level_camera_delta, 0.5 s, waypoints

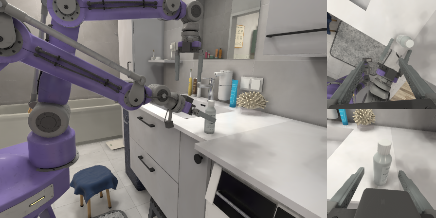R 168 211 741, 79 44 43, 48 -1 -88, 80. L 98 61 774, -1 100 1, 90 1 -43, 80. Camera 283, 0 24 97, 100 -1 0

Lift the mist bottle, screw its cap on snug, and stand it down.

R430481461500500500500 L500500500
